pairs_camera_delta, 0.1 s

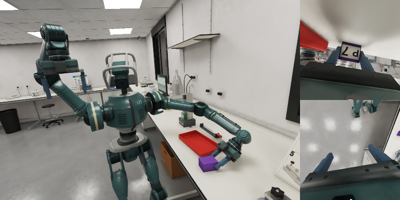R -316 -28 533, 9 97 24, 89 -19 42, 110. L 346 336 750, -73 68 7, 12 23 -97, 56. Base. Camera 1463, -9 -97 -24

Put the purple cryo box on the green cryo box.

R: position x=+0 y=+0 z=+0 | L: position x=+0 y=-7 z=-1 rotation rx=+0.0 ry=+0.0 rz=-0.1 grip=-12 | base forward=+0 left=+0 turn_left=+0.0
